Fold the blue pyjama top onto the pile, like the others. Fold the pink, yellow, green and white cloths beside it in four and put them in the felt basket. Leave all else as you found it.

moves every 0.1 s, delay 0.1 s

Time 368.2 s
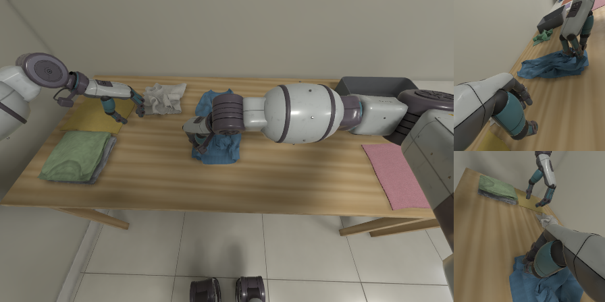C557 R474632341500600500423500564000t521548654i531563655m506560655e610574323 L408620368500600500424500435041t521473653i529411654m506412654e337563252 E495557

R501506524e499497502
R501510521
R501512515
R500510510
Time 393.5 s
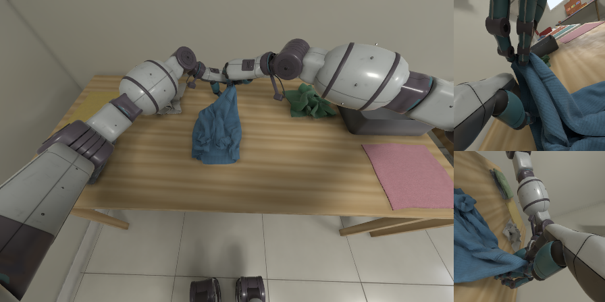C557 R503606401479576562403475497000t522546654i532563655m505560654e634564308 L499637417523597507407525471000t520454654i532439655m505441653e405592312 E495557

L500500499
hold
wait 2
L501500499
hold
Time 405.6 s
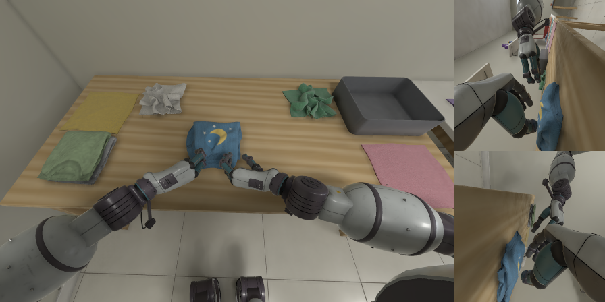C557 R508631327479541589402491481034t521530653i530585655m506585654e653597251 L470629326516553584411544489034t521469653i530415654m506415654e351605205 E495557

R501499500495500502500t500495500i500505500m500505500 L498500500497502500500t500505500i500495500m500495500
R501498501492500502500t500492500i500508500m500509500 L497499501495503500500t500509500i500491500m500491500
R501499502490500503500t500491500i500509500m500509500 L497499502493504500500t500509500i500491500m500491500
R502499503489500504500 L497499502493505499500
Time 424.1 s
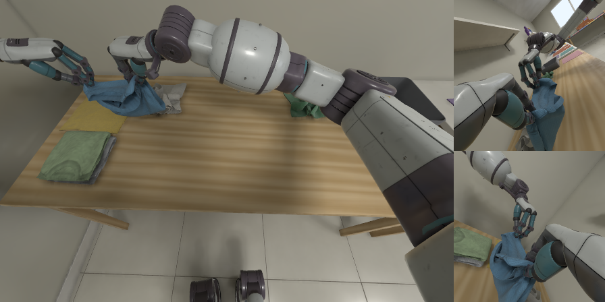C557 R423585373462590521415457531001t518541654i529561654m505564656e576571336 L388585372538590522416543468000t518454653i531438655m505437655e332541245 E495557

hold
hold
B499502500
B496508500
B493514500
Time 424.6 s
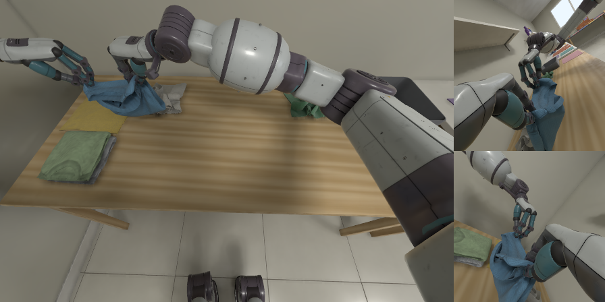C557 R423585373462590521415457531001t518541654i529562654m505564656e576571336 L387585372537590522416543468000t518454653i531438655m505437655e332541245 E495557

R497499498 B491520500
B488526500
B486530500
B485533500
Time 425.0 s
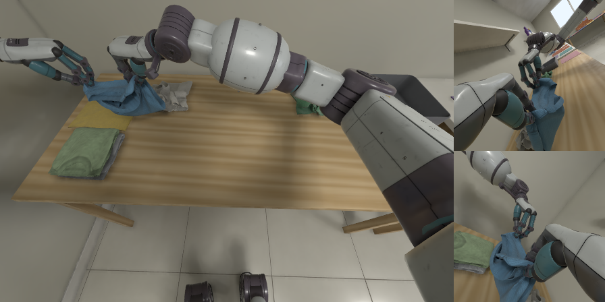C557 R423585373462590521415457531001t518541654i529562654m505564656e577571337 L387585372537590522416543468000t518454653i531438655m505437655e333541246 E495557

B484535500
B484535500
B484535500
B484533501
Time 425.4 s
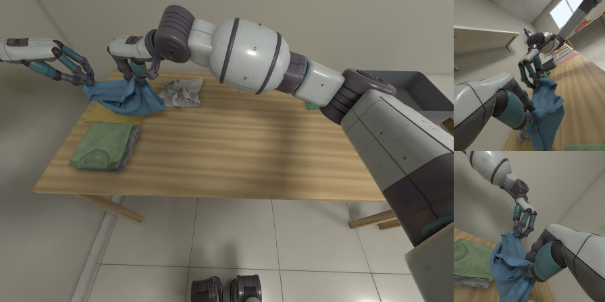C557 R423585373462590521415457531001t518541654i529562654m505564656e578571337 L388585372538590522416543468000t518454653i531438655m505437655e334541246 E495557

B485531500
B488527500
B490522500
B493515500
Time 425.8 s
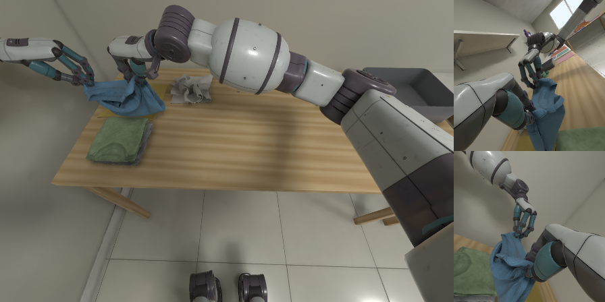C557 R423584374462590521415457531001t518541654i529561654m505564656e578571338 L388585372538590522416543468000t518454653i531438655m505437655e333541246 E495557

B496509500
hold
hold
hold
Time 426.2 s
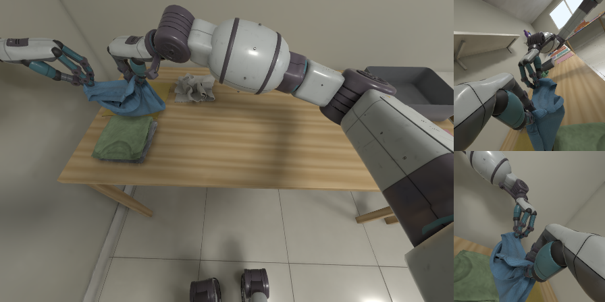C557 R423585373462590521415457531001t518541654i529561654m505564656e576571337 L388585372538590522416543468000t518454653i531438655m505437655e332541245 E495557

hold
hold
hold
hold
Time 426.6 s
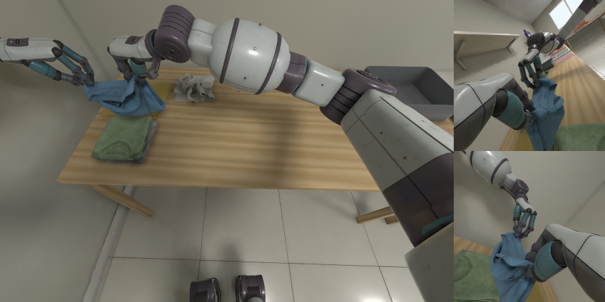C557 R423585373462590521415457531001t518541654i529561654m505564656e576571336 L388585372538590522416543468000t518454653i531438655m505437655e332541245 E495557

hold
hold
E501500
E517498
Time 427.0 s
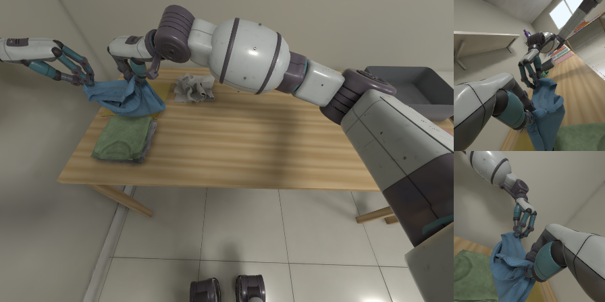C557 R423585373462590521415457531001t518541654i529561654m505564656e576571336 L388585372538590522416543468000t518454653i531438655m505437655e332541245 E495557

E545496
E577493
E598491
E599490
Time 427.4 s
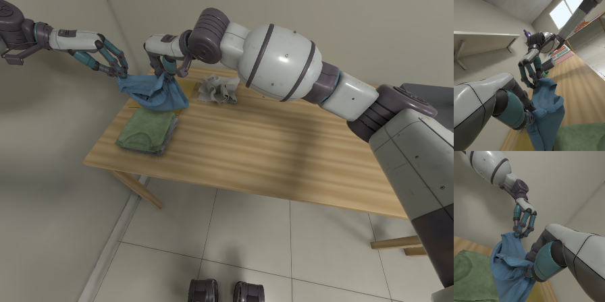C556 R452585386467590528423457547001t518541654i529561654m505564656e595572319 L417585392541590514411543485000t518454653i531438655m505437655e337541278 E507556

E578492
hold
hold
hold
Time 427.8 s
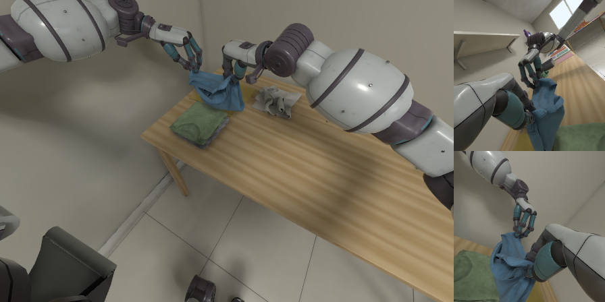C554 R501585392478590537442457569001t518541654i529561654m505564656e616572284 L470585409543590500411543514000t518454653i531438655m505437655e359541326 E525554

hold
hold
hold
hold
hold
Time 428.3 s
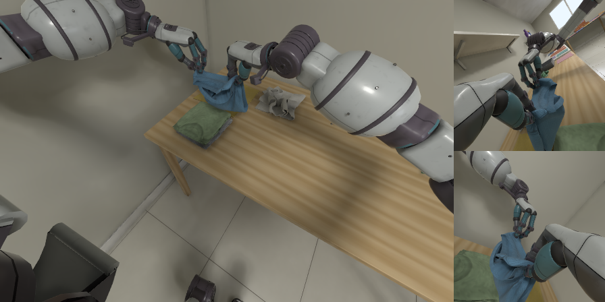C554 R503585392478590537442457570001t518541654i529561654m505564656e617572283 L472585409543590500411543515000t518454653i531438655m505437655e360541328 E526554

hold
R498500504 L498500504
R496500509500499500500 L495500508500499500500
R493502514 L492501513
R492503517501499499500 L490501516500499499500
R492504517501498499500 L491502517501498499500
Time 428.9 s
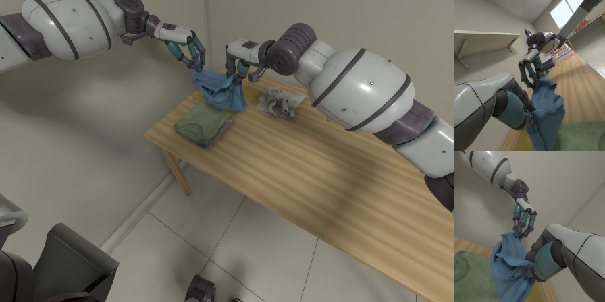C554 R501586396478590537442457569001t518541654i529561654m505564656e614572285 L470585412543590500411543514000t518454653i531438655m505437655e361542329 E526554

R493505516t505522494i500489496 L492502516
R494506514501499500500 L493502513501498500500
R494506513501498500500t505521494i500490496 L493502512
R496506512 L494503510
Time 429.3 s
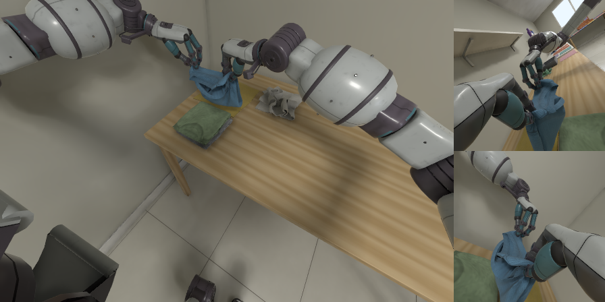C554 R498588403478590537440457567001t519542654i530562655m505564656e609571289 L467586419545590502411544513000t518454653i531438655m505437655e362543330 E526554

R497507510501499500500 L496504509501498500500
R498511508501499499500t504521494 L498507508
R500513507 L498509507
R500516506 L499512506
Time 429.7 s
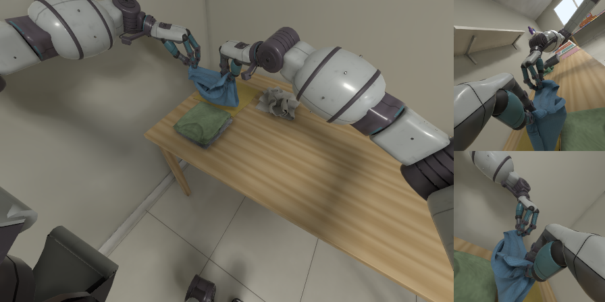C554 R497592407478590538438457566001t519541655i531561654m505564656e606572291 L465588423545589504411544511000t518454653i531438655m505437655e364544331 E526554

R500519506501499500500 L499515505501499499500e502502502
R499519505e497505500 L499516504
R499517503 L498515503
R498514501t504522493i498490496 L498513501501499500500
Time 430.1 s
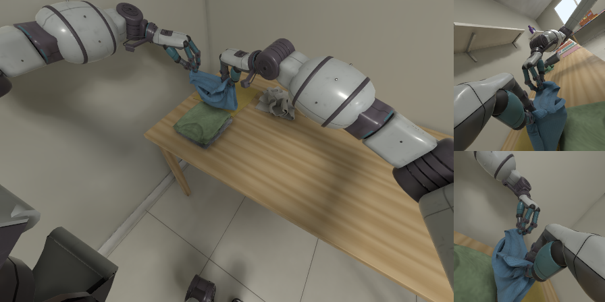C554 R496599410478590538437457565001t519541655i531561654m505564656e604575291 L464595425545589505411545511000t518454653i531438655m505437655e365545332 E526554

R498514498t504521494 L497513498
R495510493 L495510493
R493508489 L493509488
R494507488500499499500 L493507488
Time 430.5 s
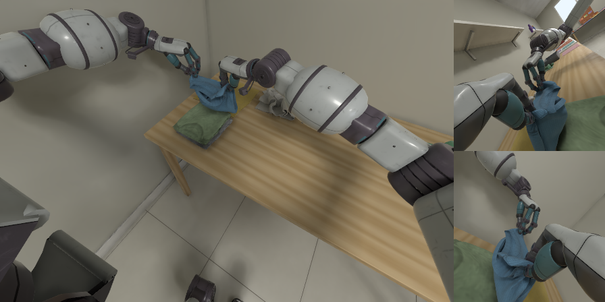C554 R495605409477590538437457565001t518541655i530561654m505564656e604578290 L463600425545589506411545510000t518454653i531438655m505437655e364547331 E526554

R495504490 L495504490
R497502495500500500500 L498502494
hold
R500500500
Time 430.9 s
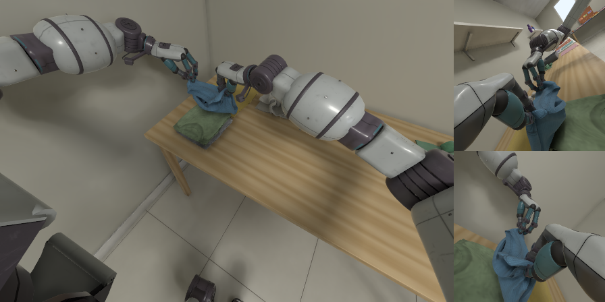C554 R493607405478590538436457564001t518541655i529561654m505564656e604581289 L461602421545589506411545510000t518454653i531438655m505437655e361547328 E526554

hold
hold
L499500500
hold
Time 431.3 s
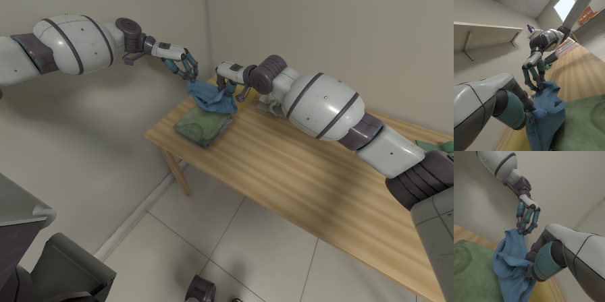C554 R493607405478590538437457564001t518541655i529561654m505564656e604581289 L461602421545589506411545510000t518454653i531438655m505437655e361547328 E526554

L500500500
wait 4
R499501497 L499501497
R497501494 L497502494
R495503490499501499500 L495504491500501501500
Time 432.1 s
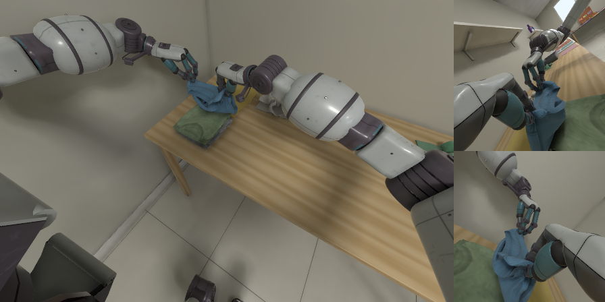C554 R493607405478590538437457564001t518541655i529561654m505564656e604581289 L461603420545589506411545510000t518454653i531438655m505437655e360547328 E526554

R493503488 L494505489500501502500
R493505487499501499500 L494506488
R493505487499501499500 L494506488500500502500
R493506488498501499500 L494507489500501502500
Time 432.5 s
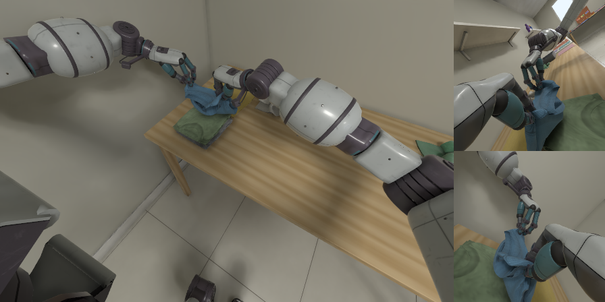C554 R490608400479590537437458565001t518541655i529561654m505564656e604584288 L459605416544590505410543511000t518454653i531438655m505437655e357546325 E526554

R493506488 L494508489
R494507489499501499500e500505497 L494510490500501501500
R494509489e500506497 L495510490
R494509489 L496510489500501501500
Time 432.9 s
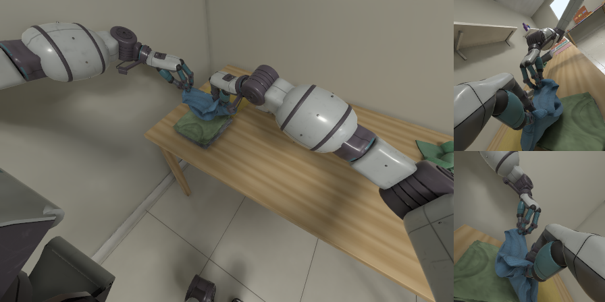C554 R488611395481591536437460567001t518541655i529561654m505564656e603587286 L456608411542591505410541512000t518454653i531438655m505437655e355546322 E526554

R495510489499501499500 L495511490
R495509489 L495510491
R495510490 L495511491500501501500
R495511490499501500500 L495511491
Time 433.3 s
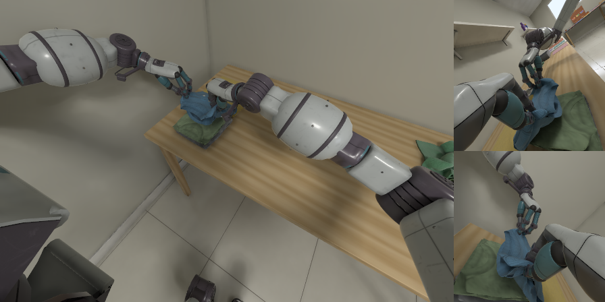C554 R486615390482592536438461568001t518541655i529561654m505564656e603590285 L454613407541591505409540513000t518454653i531438655m505437655e352546319 E526554

R495511491 L496512491500501501500
R495510491 L496512492
R495511491500501499500 L496512492500501501500e498497498
R495511491 L496512492
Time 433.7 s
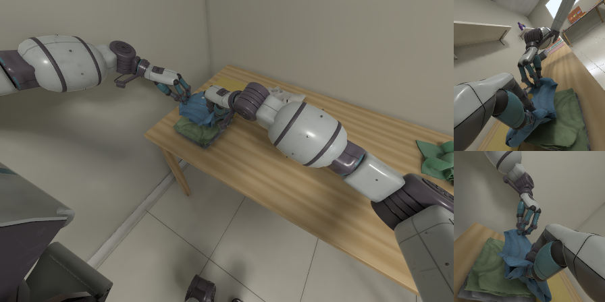C554 R483620386482592535439462569001t518541655i529561654m505564656e602595283 L452618403540592505409539514000t518454653i531438655m505437655e351547317 E526554

R495511491500501500500 L496512492
R495511491 L495513492500501501500
R495511492499501500500 L496513493
R496508494 L497511495500501500500
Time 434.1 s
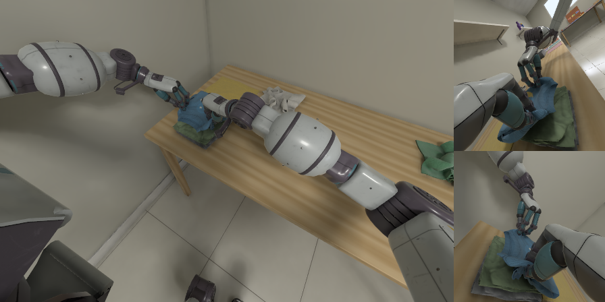C554 R481625382483592535439462570001t518541655i529561654m505564656e600600280 L450623400539592504409538515000t518454653i531438655m505437655e350546316 E526554

R497507495500501500500 L498508497
L499504498
L500501499
hold
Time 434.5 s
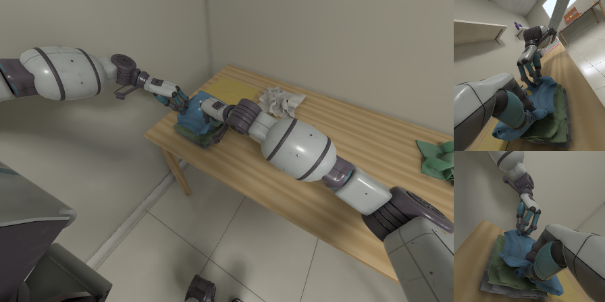C554 R480627380484592535440462571001t518541655i529561654m505564656e599603278 L449627398539592504409538516000t518454653i531438655m505437655e350547316 E526554

hold
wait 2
L501500500
hold
hold
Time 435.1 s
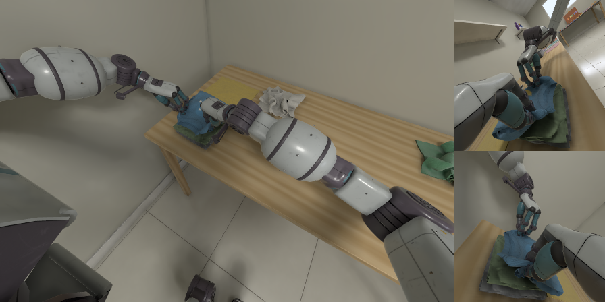C554 R480627380484592535440462571001t518541655i529561654m505564656e599603279 L449627398539592504409538516000t518454653i531438655m505437655e350547316 E526554

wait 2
R499501498 L499501498
R498501496 L498502497
R497503495499500499500 L498503495500500501500
R497504494e500499501 L497503494
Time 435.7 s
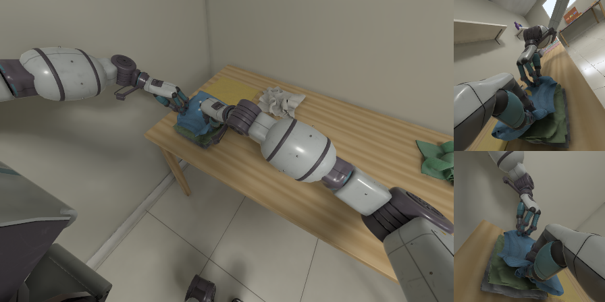C554 R480628379484592535440462571001t518541655i529561654m505564656e599603278 L449627397539592504409538516000t518454653i531438655m505437655e350547316 E526554

R497504494499500499500 L497505494500500501500
R497505495 L497506494500500501500
R497507495499500500500 L497507495500500502500
R497508495498500499500 L497507495
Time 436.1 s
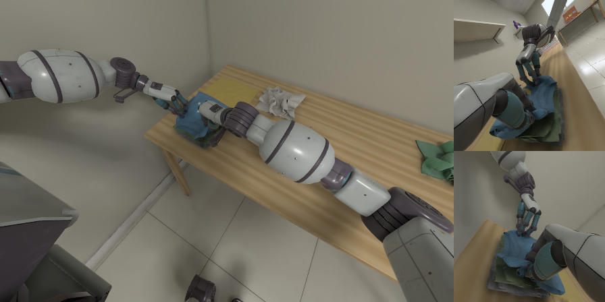C554 R479629377485593534440464571001t518541655i529561654m505564656e599603278 L448629395537593504408536516000t518454653i531438655m505437655e349546314 E526554

R498508497 L499508497
R499509499 L500508498
R500509499t505524493i500489496m501493496 L500507499
R500509499t505527492i499487495m502492496 L500506500500500501500i498510496
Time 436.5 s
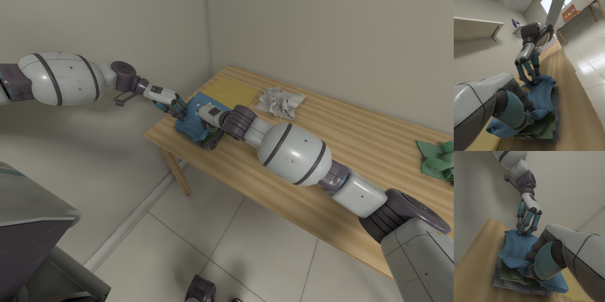C554 R478632376486593533439465572001t518541655i529561654m505564655e598604278 L448633394536593504408535516000t518454653i531438655m505437655e348547314 E526554

Rt505529490i499485493m502491495 Lt505481494i498512495m501507497
Rt506532489i498482493m501489495 Lt505479493i498514495
Rt506534487i499480491m501488494 Lt506476491i499516493m501509496
Rt506535487 Lt506473490i498518492
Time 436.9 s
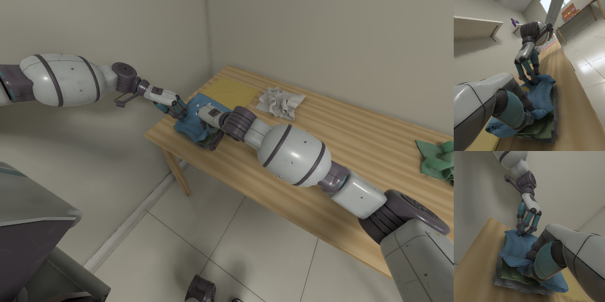C554 R478632376486593533439465572001t519543654i532562655m506565655e598605278 L447633394535593505407534516000t518454653i530438655m505437655e348547315 E526554

Ri493483492 Lt507471489i498519492m501510495
Lt506470488i494517492m501511495
Ri497480491
Li498518491
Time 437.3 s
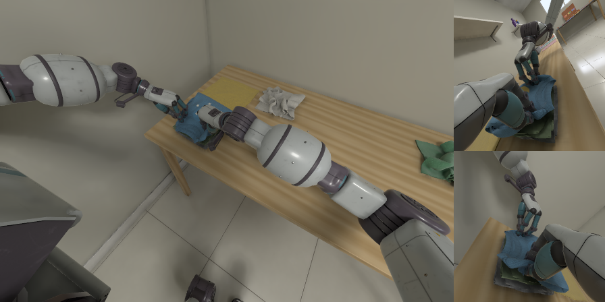C554 R478632376486593533439465572000t517544654i529562655m506566656e598605278 L447633394535593505407534516000t516453653i530440654m505437655e348547315 E526554

Li498517492
hold
hold
Lt509470488
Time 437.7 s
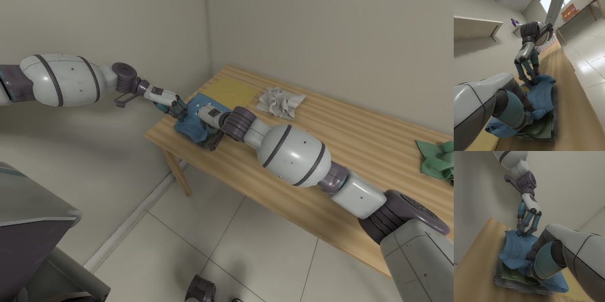C554 R478632376486593533439465572000t516543654i528562655m506565656e598605278 L447633394535593505408534516000t515453653i529439654m504437655e348547315 E526554

R500505502 L500501502
R500502502 L500498502
R500499501 L500496501
R500496501 L500494501
R501496501 L500494500t509476492i500515494m503509496
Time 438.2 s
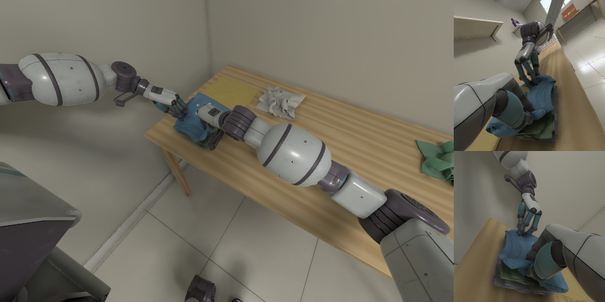C554 R478632376486593533439466572000t516543654i528562655m506565656e598604278 L447632393535593504407534516000t515453653i529439654m504437655e348547314 E526554

R500498500 L500497500t508483495i500510496m502507497
Rt507528490i500484493m500490495 Lt507485496i500509497m502506497
R500500500t506521494i501488496m500492497
Rt506519495i501490496m500493497
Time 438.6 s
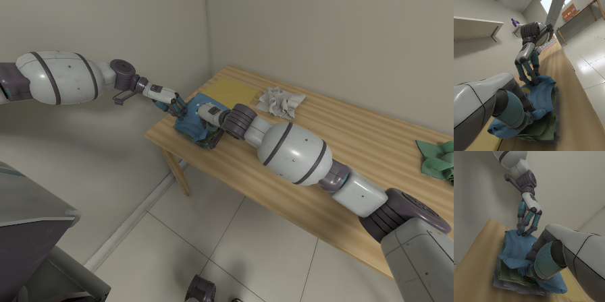C554 R478631376486593533439466572000t516543654i528562655m506565656e598604278 L447631393535593504407534516000t516453653i530439654m505436656e348546313 E526554

hold
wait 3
R501500499t505516495i499492497m500495497 Lt507487496i499505498m500504497
R502500498t505503498i500507501m500507499 L499500500t506500499i500489503m500492499
Rt504487499i500520501m500518499 L498499500t506514500i500478501m500482499
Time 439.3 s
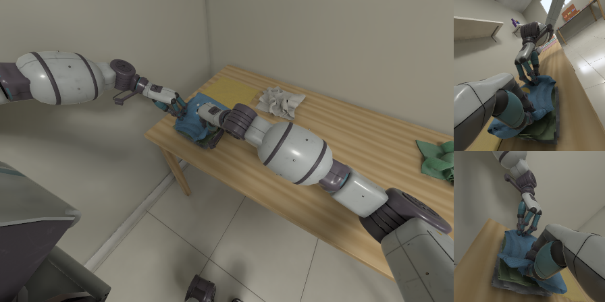C554 R478630376486593533439466572000t517543654i530563655m505565656e598604278 L447631393535593504407534516000t516454653i530440654m505436656e348546313 E526554

R501500498t504481500i500524501m501525501 Lt506519500i500473500m501475501
R501499498t502481499i500521499m501519499 L499499501t502518500i499479498m501483500
R502499498t501491499m500510499 L499499501t500509500m500491500
Rt500498500m500502499 Lt500502500i500496500m500498499
